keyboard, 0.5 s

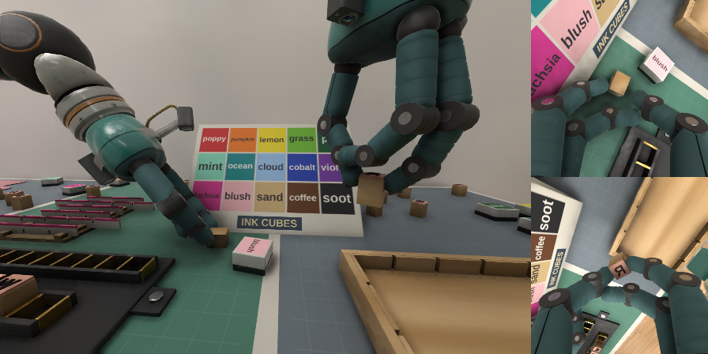R 83 26 155, -1 100 0, 41 0 -91, 0, tips 0 -14 145, 12 15 146, -12 -11 127. L -76 104 211, 61 79 -2, 34 -28 -90, 7, tips 0 21 146, 12 -20 147, -12 13 126. Base. Camera 126, 0 19 98, 100 0 0

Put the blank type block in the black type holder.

L> d4 f5 x7 thumb 0 -7 0 index 0 6 0
